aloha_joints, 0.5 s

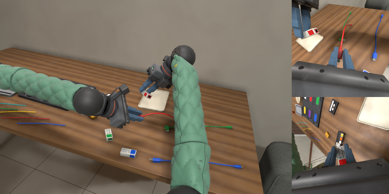R joints 62 34 -40 80 -83 102 -4, 888 -209 151, -17 61 -77, 65 -52 -55, 24. L joints 76 14 -85 108 24 -70 -139, 763 -254 116, 73 -44 -53, -67 -62 -40, 15. Torso joints 549. Camera 227 -551 564, 76 39 -51, 48 -87 5
[1.325, 0.245, -1.481, 1.886, 0.422, -1.217, -2.429, 0.14, 1.079, 0.590, -0.697, 1.395, -1.450, 1.772, -0.061, 0.22, 0.549]

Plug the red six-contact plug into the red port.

[1.339, 0.294, -1.529, 1.917, 0.073, -1.081, -2.454, 0.00, 1.145, 0.574, -0.742, 1.344, -1.354, 1.782, 0.048, 0.00, 0.549]
